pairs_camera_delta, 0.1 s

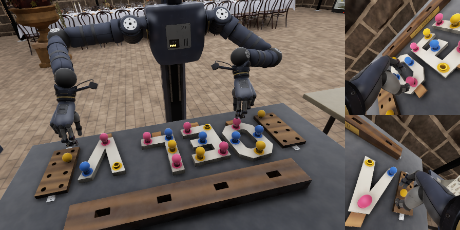R -361 85 705, 6 82 57, 1 57 -82, 39, tips 15 20 124, 24 73 125, 6 74 126, -10 41 66, -22 39 59. L 269 -14 778, 6 82 56, -1 -56 83, 39, tips 15 -20 124, 24 -74 126, 6 -74 126, -10 -40 65, -22 -40 58. Base. Camera 553, -6 -82 -57

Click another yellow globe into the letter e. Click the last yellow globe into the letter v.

R: position x=-25 y=+17 z=-13 rotation rx=+0.0 ry=+0.3 rz=+0.2 grip=+1 thumb thumb_x=+0 thumb_y=+0 thumb_z=+0 index index_x=+0 index_y=+0 index_z=+0 middle middle_x=+0 middle_y=+1 middle_z=+0 ring ring_x=+0 ring_y=+0 ring_z=+0 little little_x=+0 little_y=+0 little_z=+0 | L: position x=+46 y=-16 z=+19 rotation rx=+0.1 ry=-1.7 rz=-1.4 grip=+1 thumb thumb_x=+0 thumb_y=+0 thumb_z=+0 index index_x=+0 index_y=+0 index_z=+0 middle middle_x=+0 middle_y=+0 middle_z=+0 ring ring_x=+0 ring_y=+0 ring_z=+0 little little_x=+1 little_y=+0 little_z=+1 | base forward=+0 left=+0 turn_left=+0.0
